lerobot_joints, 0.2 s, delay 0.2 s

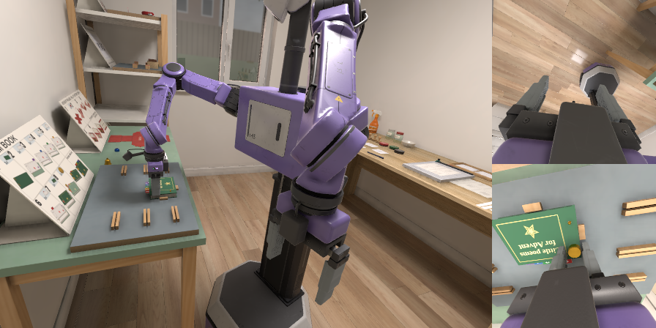R joints 119 53 39 120 -70 -69 -86, 418 -241 817, 0 -1 -100, 27 96 -1, 33. L joints 156 -5 -32 112 37 -61 -25, 426 418 996, 0 0 -100, 0 -100 0, 94. Torso joints 716. Base. Camera 704 587 1294, -60 -70 -38, -78 62 10
{"right_j1.pos": 118.7, "right_j2.pos": 53.5, "right_j3.pos": 38.7, "right_j4.pos": 120.3, "right_j5.pos": -69.8, "right_j6.pos": -68.7, "right_j7.pos": -86.3, "right_grip.pos": 35, "left_j1.pos": 156.5, "left_j2.pos": -4.6, "left_j3.pos": -32.3, "left_j4.pos": 111.6, "left_j5.pos": 36.9, "left_j6.pos": -61.0, "left_j7.pos": -25.3, "left_grip.pos": 100, "t1.pos": 716.3, "forward.pos": 0.0, "left.pos": 0.0, "turn_left.pos": 0.0}

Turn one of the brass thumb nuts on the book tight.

{"right_j1.pos": 114.7, "right_j2.pos": 56.1, "right_j3.pos": 43.5, "right_j4.pos": 120.2, "right_j5.pos": -70.5, "right_j6.pos": -72.5, "right_j7.pos": -137.5, "right_grip.pos": 35, "left_j1.pos": 156.5, "left_j2.pos": -4.6, "left_j3.pos": -32.3, "left_j4.pos": 111.6, "left_j5.pos": 36.9, "left_j6.pos": -61.0, "left_j7.pos": -25.3, "left_grip.pos": 100, "t1.pos": 716.4, "forward.pos": 0.1, "left.pos": 0.0, "turn_left.pos": 0.0}
